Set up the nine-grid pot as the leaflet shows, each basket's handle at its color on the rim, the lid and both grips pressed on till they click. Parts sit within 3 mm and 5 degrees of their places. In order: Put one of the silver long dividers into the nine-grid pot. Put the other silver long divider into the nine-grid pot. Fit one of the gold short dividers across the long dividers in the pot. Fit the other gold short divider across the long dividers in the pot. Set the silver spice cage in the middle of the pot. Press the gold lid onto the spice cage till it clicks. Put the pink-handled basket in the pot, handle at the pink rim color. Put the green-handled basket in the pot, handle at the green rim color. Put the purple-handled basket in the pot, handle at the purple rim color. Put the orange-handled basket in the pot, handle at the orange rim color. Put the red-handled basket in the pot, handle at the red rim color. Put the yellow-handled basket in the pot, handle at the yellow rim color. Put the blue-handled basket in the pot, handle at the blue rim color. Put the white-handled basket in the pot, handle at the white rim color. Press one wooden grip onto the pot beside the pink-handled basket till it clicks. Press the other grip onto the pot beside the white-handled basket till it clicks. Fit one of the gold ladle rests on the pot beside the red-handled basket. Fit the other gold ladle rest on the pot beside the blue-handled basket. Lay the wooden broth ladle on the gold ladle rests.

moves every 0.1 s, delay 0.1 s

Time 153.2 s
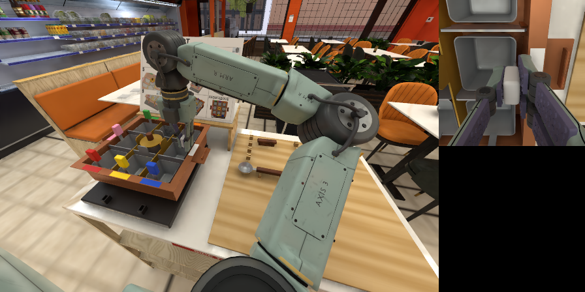C541 R474575338500600500597500475019e556540309

hold
hold
hold
R500490500
R500479500
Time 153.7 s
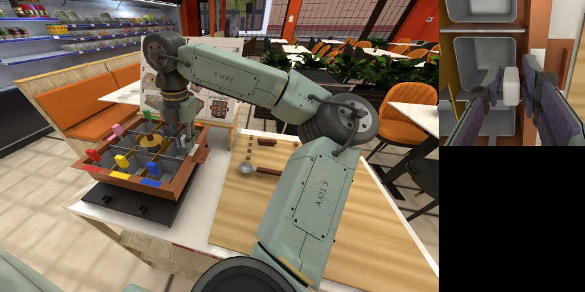C541 R475575338500600500597500475024e556539308

R501471501
R506470503500499500540
R521478510499498500540
R537487517500498501540
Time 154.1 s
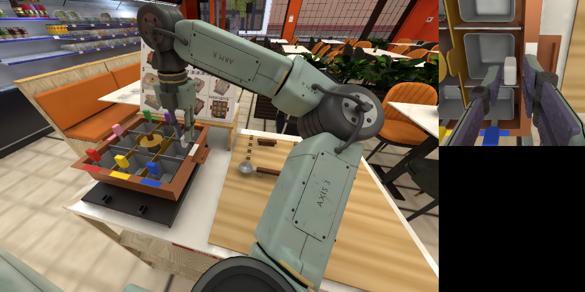C541 R477562339500600500597500476025e555535306

R547498520500498501540
R549506518500498500540
R549510517500498499540
R549512518500498499540e524508481
